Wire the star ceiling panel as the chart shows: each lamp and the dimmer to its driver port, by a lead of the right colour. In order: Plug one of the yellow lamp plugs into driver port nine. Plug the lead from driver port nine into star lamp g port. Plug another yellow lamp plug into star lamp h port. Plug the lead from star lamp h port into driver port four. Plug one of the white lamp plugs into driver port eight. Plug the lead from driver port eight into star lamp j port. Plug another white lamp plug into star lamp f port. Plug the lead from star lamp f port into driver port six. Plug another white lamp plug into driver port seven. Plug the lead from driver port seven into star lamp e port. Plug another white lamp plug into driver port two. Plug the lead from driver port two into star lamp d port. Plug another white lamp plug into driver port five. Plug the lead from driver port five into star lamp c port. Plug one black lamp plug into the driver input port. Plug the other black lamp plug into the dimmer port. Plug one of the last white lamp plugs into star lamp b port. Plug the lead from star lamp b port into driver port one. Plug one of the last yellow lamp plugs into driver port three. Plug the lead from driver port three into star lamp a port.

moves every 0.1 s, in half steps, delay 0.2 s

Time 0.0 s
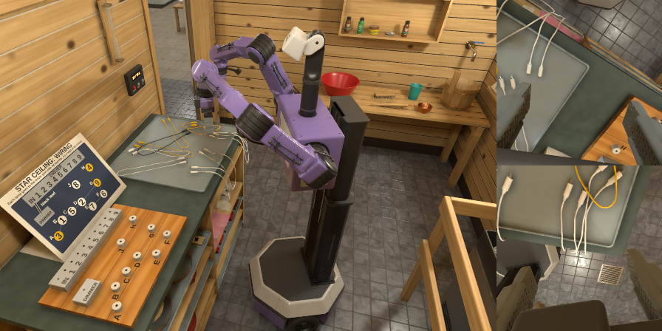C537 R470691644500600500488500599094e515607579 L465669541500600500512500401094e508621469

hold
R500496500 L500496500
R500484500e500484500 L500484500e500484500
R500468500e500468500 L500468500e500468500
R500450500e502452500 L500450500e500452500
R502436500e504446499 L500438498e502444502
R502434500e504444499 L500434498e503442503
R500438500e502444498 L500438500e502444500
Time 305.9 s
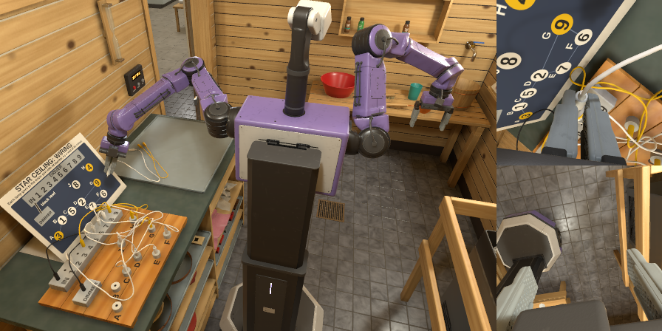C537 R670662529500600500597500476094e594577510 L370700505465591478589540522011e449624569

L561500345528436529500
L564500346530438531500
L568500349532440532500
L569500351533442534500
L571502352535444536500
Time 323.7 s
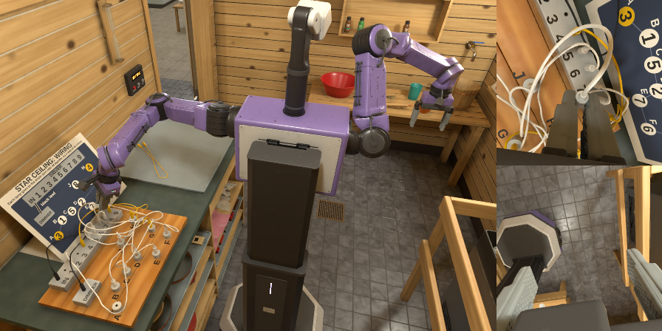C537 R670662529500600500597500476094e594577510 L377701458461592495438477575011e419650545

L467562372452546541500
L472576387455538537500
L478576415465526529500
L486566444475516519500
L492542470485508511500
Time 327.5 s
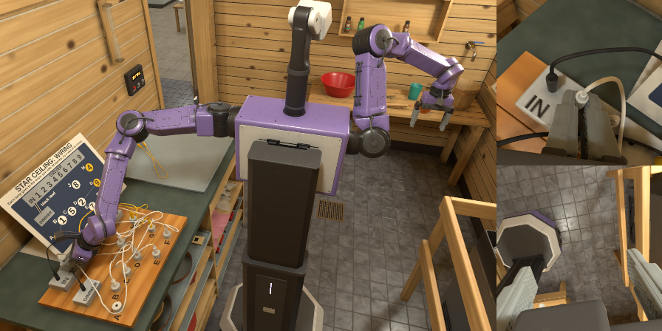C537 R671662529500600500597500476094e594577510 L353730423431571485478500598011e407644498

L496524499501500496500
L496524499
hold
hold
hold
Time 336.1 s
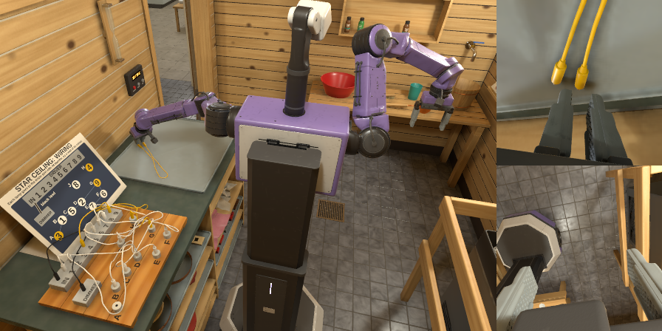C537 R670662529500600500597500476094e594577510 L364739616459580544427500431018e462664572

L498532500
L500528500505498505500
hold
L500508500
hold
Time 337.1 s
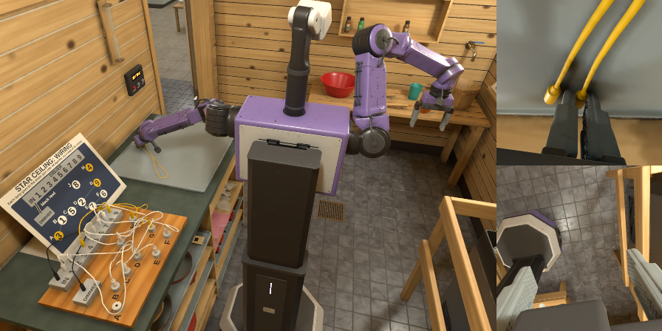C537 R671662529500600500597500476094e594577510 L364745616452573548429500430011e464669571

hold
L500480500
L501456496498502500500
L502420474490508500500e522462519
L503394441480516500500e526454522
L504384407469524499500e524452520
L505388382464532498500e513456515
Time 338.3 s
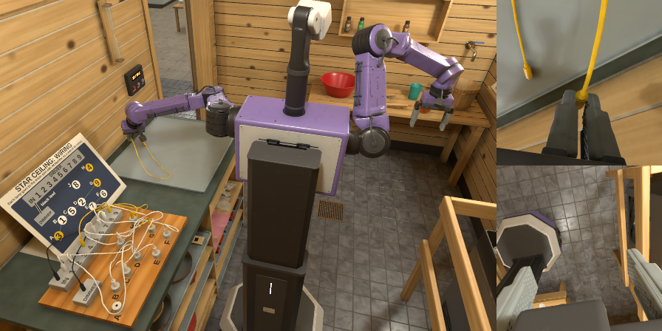C537 R670662529500600500597500476094e594577510 L365715586466587534411481458011e467655576

L508486324456556496500
L508494324457556499500
L508498322459556501500
L510500322460556504500e450500483
L510496324461556508500
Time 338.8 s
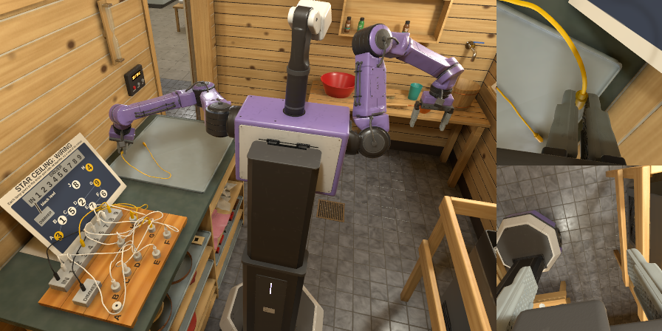C537 R670662529500600500597500476094e594577510 L367712551476596517403475501011e457651574

L510472332463554508500
L510448344467550511500
L509432348468548514500
L509432348468548515500
L508454342465550519500
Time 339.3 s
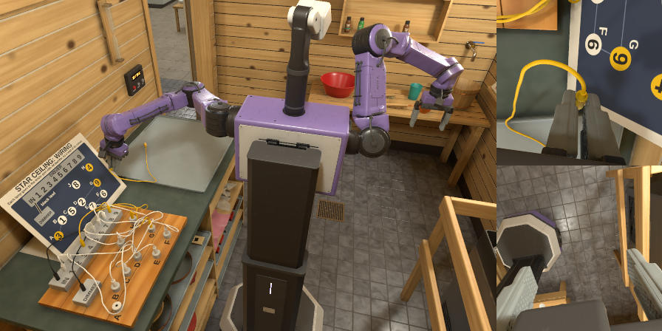C537 R670662529500600500597500476094e594577510 L368705517473596503413474542011e447649570

L509476338464552523500
L509494336463552527500
L509504338463550529500
L510510344461546528500
L509516348461542528500
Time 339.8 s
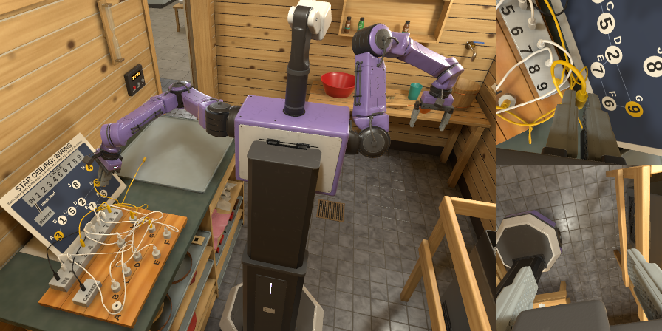C537 R670662529500600500597500476094e594577510 L370700484457590493439476576011e434647562

L509528357461540528500
L508542362463538529500
L507562375463534527500
L506578387466528525500
L504576415473520519500
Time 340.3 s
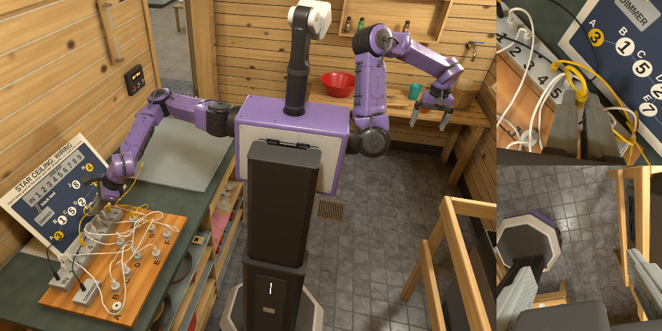C537 R670662529500600500597500476094e594577510 L372707455437577487468490594011e418647544

L502564443481514514500
L502540472
L500522490
L500508498
hold
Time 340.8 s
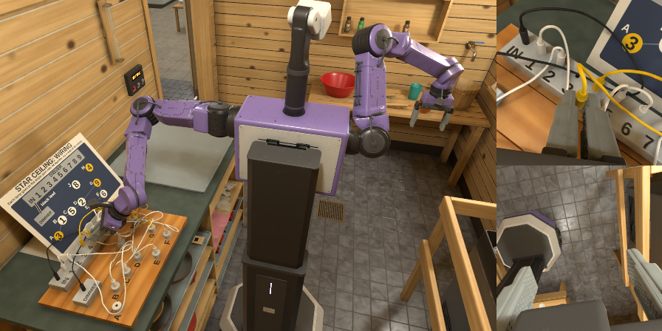C537 R670662529500600500597500476094e594577510 L372718443429568484478500598011e411646529

hold
hold
L475500492
L454502486
L441506481
L443510481
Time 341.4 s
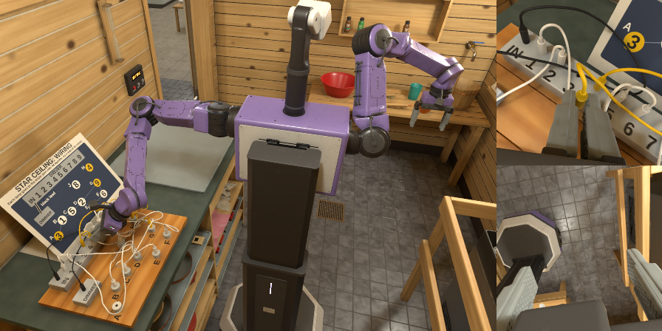C537 R670662529500600500597500476094e594577510 L371719443429568484478500598011e410646527

L456518486
L469526491
L482538496
L492544498
L497538497
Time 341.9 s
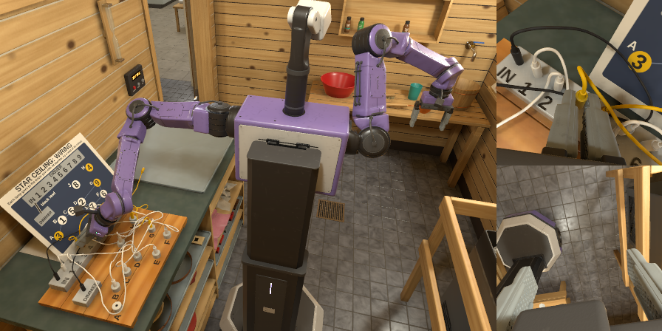C537 R670662529500600500597500476094e594577510 L361721439429568484478500598011e409645522

L498528500
L498516500
L496506501
L487502501
L479500504
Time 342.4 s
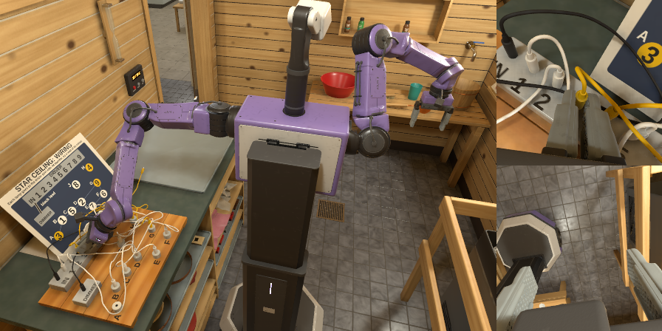C537 R670662529500600500597500476094e594577510 L360729439429568484478500598011e408645517

L474500505
L472500504
L472500504
L471498504
L471498504
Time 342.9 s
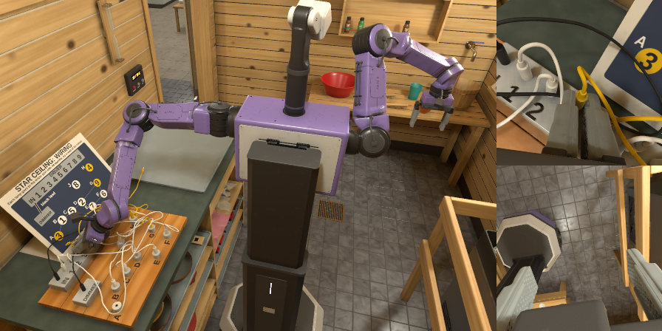C537 R670662529500600500597500476094e594577510 L356729440429568484478500598011e408645517

L472498504
L481498502
L489494502
L500484500
L510476500
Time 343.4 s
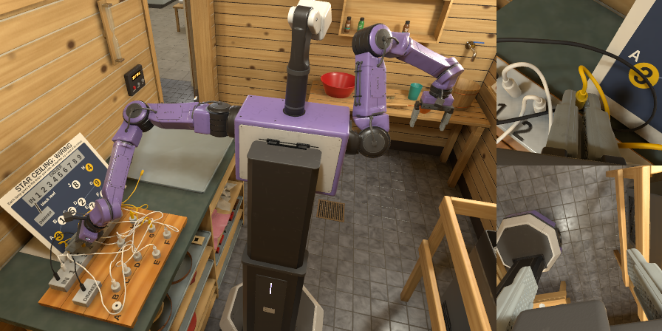C537 R670662529500600500597500476094e594577510 L351728440429568484478500598011e407645517

L528472502
L546474504
L558478507
L562480505
L564482506
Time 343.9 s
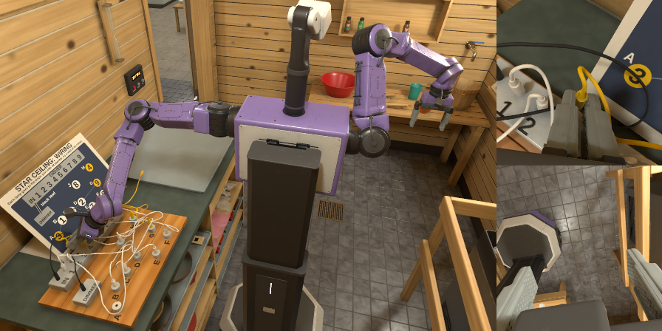C537 R670662529500600500597500476094e594577510 L354724441429568484478500598011e408645521

L564482508
L564480508
L560482507
L544486506
hold
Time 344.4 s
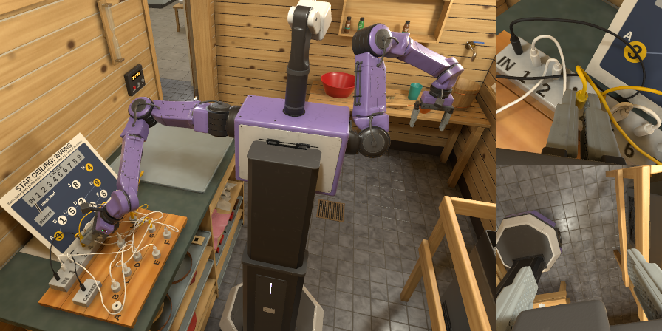C537 R670662529500600500597500476094e594577510 L368720443429568484478500598011e410646527

hold
hold
hold
L477500493
L454502488
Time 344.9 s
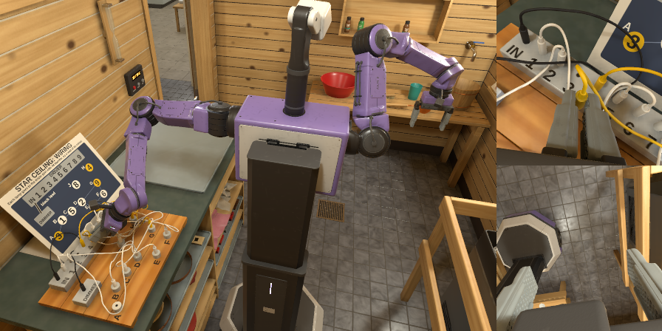C537 R670662529500600500597500476094e594577510 L372719443429568484478500598011e410646528

L440504485
L437506486
L447508488
L457512491
L471518494
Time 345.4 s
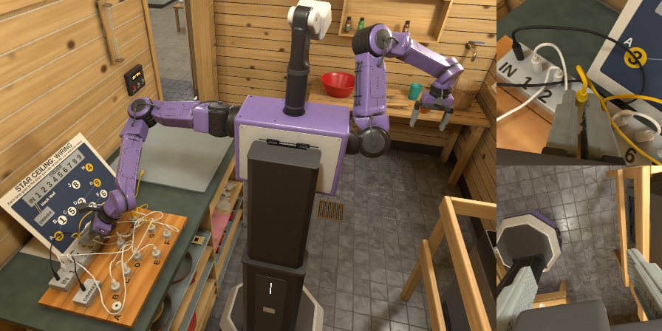C537 R670662529500600500597500476094e594577510 L363719441429568484478500598011e409645525

L480524496
L490530498
L494534499
L498532500
L500524500
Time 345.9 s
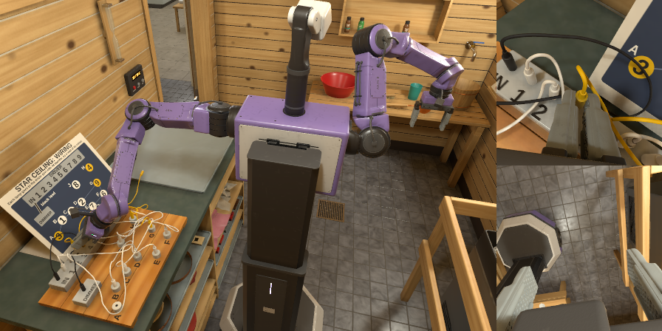C537 R670662529500600500597500476094e594577510 L358725440429568484478500598011e408645520

L502518500
L500514500
L500514500
L500516500500500498500
L500516500
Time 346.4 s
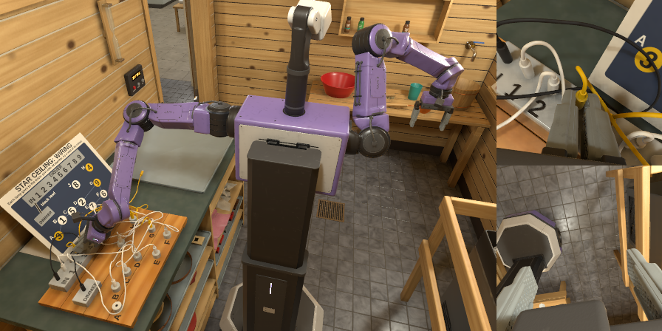C537 R670662529500600500597500476094e594577510 L358729440429568484478500598011e408645518

L500520500501500496500
L498524500
L498528500501500494500
L498528500
hold
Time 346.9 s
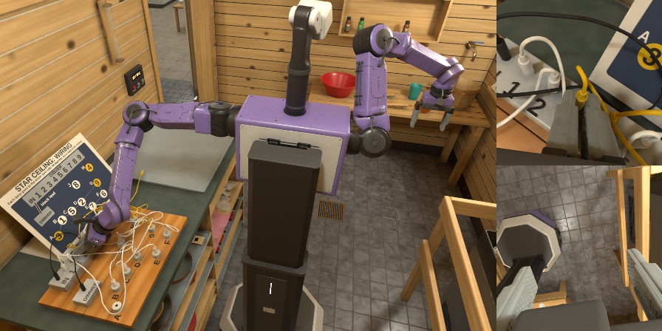C537 R671662529500600500597500476094e594577510 L358731439428568484478500598011e407645515

hold
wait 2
L498512502
L500504502501500496500
L500500500500500498500
L500496500
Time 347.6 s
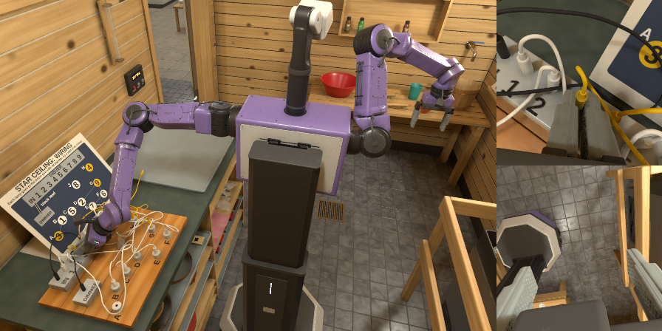C537 R671662529500600500597500476094e594577510 L358731439429568484478500598011e407645515

hold
hold
hold
L500498500
L502500500500500502510
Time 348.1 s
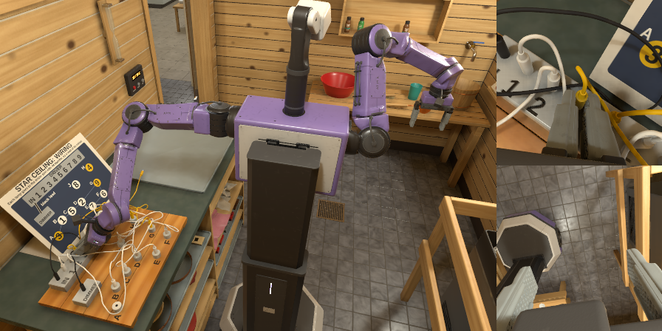C537 R670662529500600500597500476094e594577510 L357731439429569484478500598011e407645516

L502502500500500502506
L502502500
hold
L502500500
L514488503
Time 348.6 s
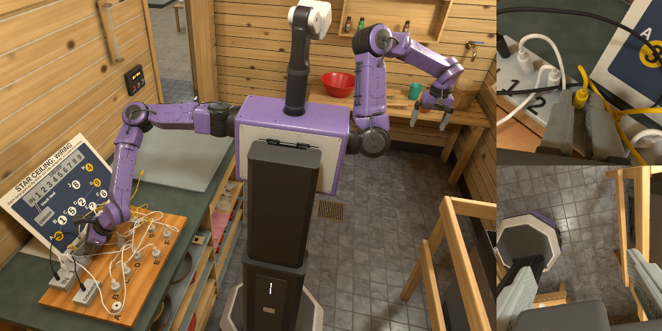C537 R670662529500600500597500476094e594577510 L358731439429568484478500598016e407645515

L529472506
L551450511
L566436517500500500507
L570432515
L562442516
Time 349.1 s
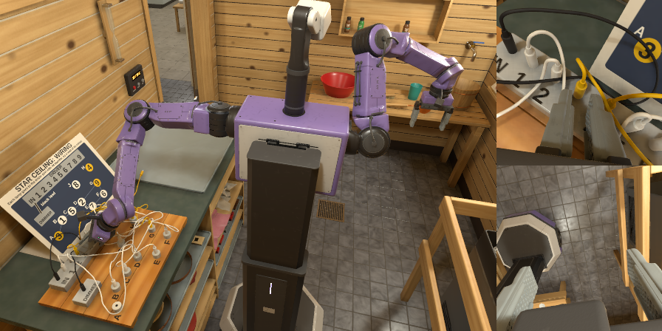C537 R670662529500600500597500476094e594577510 L363726441429568484478500598017e408645520

L541460509
hold
hold
hold
hold
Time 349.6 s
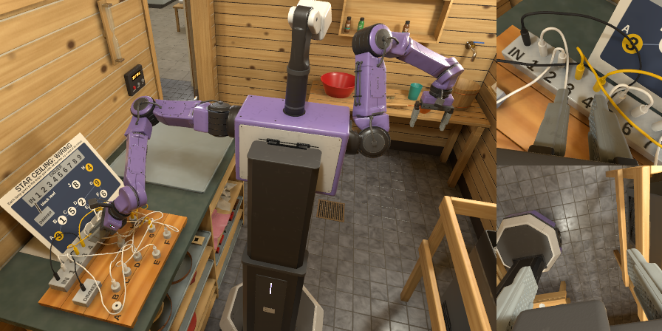C537 R670662529500600500597500476094e594577510 L373717443429568484478500598024e411646529

hold
L500482508504498499500
L497462522511494496500
L492434547523486491500
L488416573534480485540
L486422599544472477540e548508590
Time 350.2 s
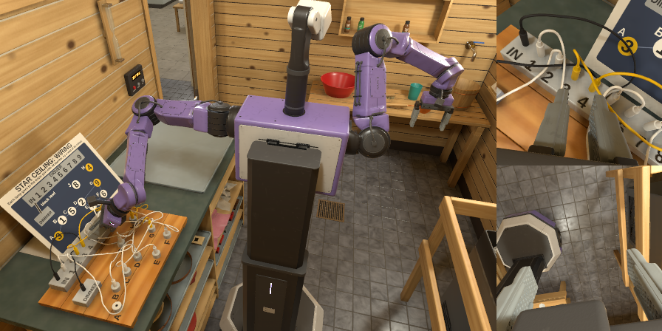C537 R670662529500600500597500476094e594577510 L373713445430570485476497597024e411647531

L484438619551466472540
L481460633554460467530
L479476641557454465500
L478490647556452461500
L477498651555448457500
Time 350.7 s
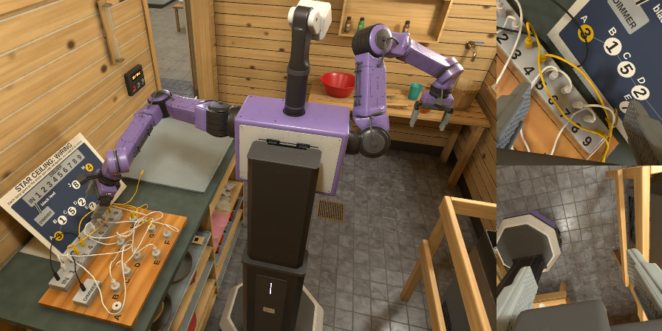C537 R670662529500600500597500476094e594577510 L369700469448585498450471582094e423649551

L479502651553448454500
L479506651550446452500
L479520651546446451500
L479536651542446448500
L480550647536446447500
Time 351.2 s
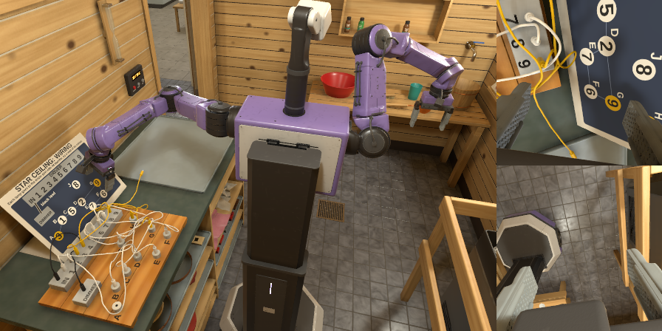C537 R670662529500600500597500476094e594577510 L365700497471595514418468548094e429648557

L479554641532448448500
L484542619526458455500
L489522590518468465500
L495508552511480480500
L497500524
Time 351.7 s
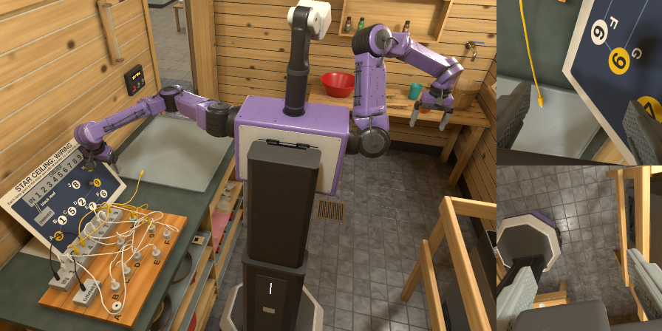C537 R670662529500600500597500476094e594577510 L361710527499595532400496508094e429648558

hold
hold
hold
L510500519498500500460
L526500539496500499460
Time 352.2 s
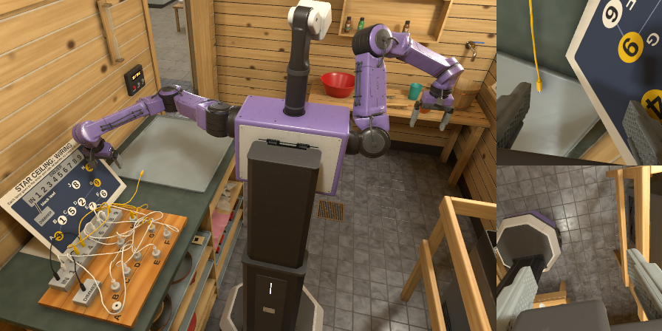C537 R670662529500600500597500476094e594577510 L360710530501594534400500503094e429648557

L550500572492500500460
L568502599489498502470e598528567
L577518615487498501500
L579540616488498499500
L567576597488498499500
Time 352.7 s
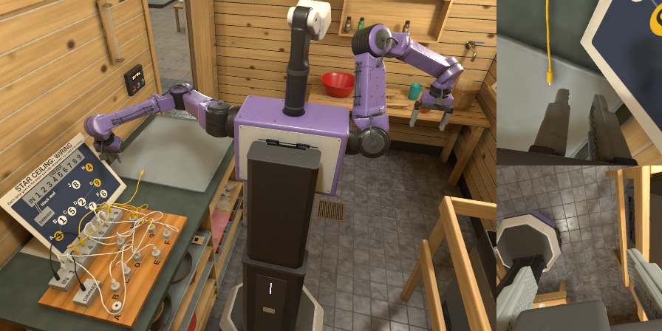C537 R670662529500600500597500476094e594577510 L368710542500596530400500503024e438650565

L551604575
L531606544494498499500
L516588522
L507554508
L503526503
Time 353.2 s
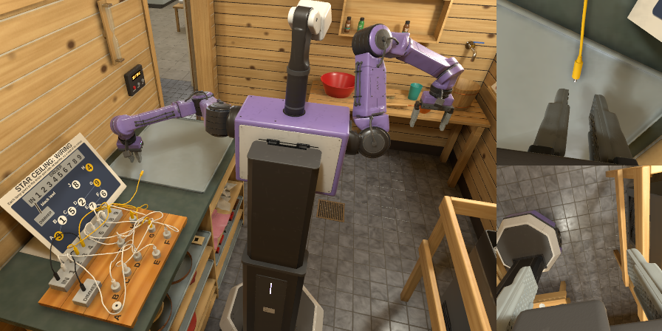C537 R670662529500600500597500476094e594577510 L379726559500597523400500501024e458661572

L502508500
hold
hold
hold
L500516502514500501500e491508494
L501530506527500500500
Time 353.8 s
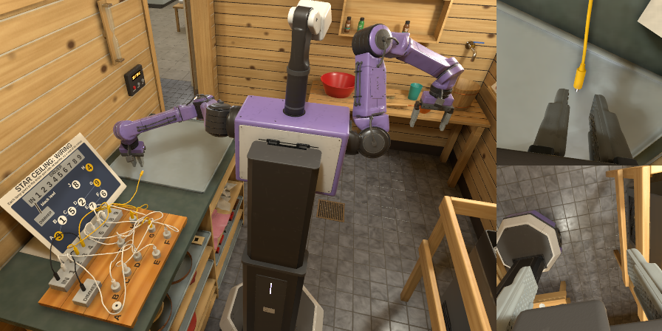C537 R670662529500600500597500476094e594577510 L380731559500597523400500501024e459665571

L501536506537500500500
L499534506541502499500
L499530506539502500500
L501528506537500500500
L501530504531500501500
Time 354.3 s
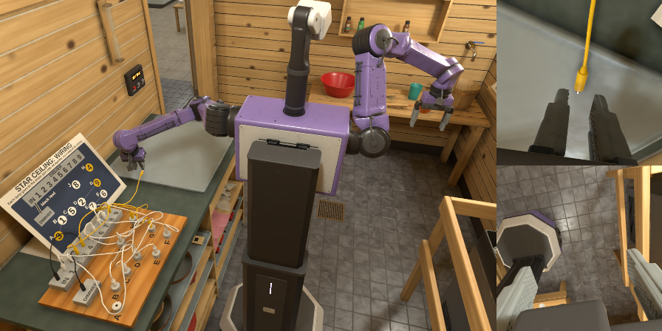C537 R670662529500600500597500476094e594577510 L380737560501591542400500502024e453665569

L501532504523500499500
L500530502
L500526500506500499500
L500518500
hold
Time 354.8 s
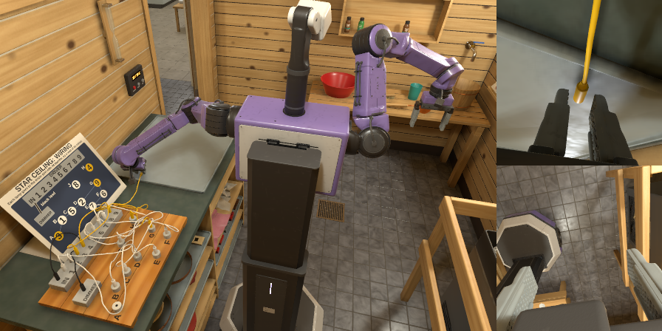C537 R670662529500600500597500476094e594577510 L380743561501582557400500502024e448666566

hold
L500500500500500500477
hold
hold
hold
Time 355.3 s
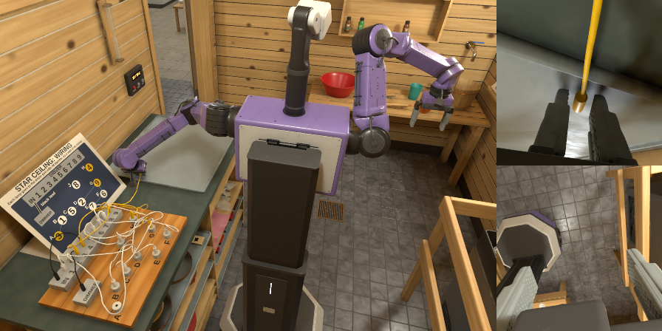C537 R670662529500600500597500476094e594577510 L380745561501582558400500502023e447667565

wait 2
L500480498
L501456494498500502500
L508424473492504500500
L515400448485510501500
L522390417478516499500
